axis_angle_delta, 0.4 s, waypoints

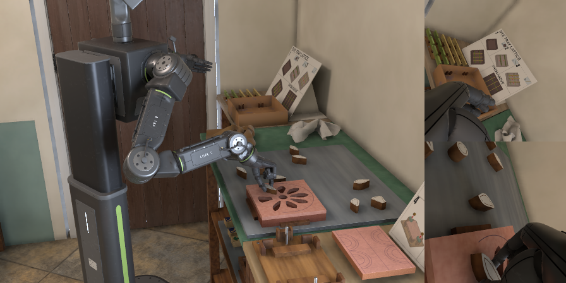R 225 -460 63, -3 -36 -93, 99 -11 1, 7, tips 13 26 104, 13 53 105, 6 38 53, -8 35 47, -18 35 43. L 539 110 323, 34 -93 -15, -87 -37 33, 81, tips 13 10 103, 18 -89 104, 3 -89 105, -11 -90 102, -24 -88 86. Base. Camera -930 -1348 811, 66 65 -38, 69 -72 -3

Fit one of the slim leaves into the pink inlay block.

right position: 0.0 0.0 0.0; gripper: 1.8; thumb: 0.0 -0.9 0.0; index: 0.0 0.8 0.0; middle: 0.0 0.0 0.3; ring: 0.0 0.0 0.2; little: 0.0 0.0 0.1
left position: 0.0 0.0 0.0
base: 0.0 0.0 0.0
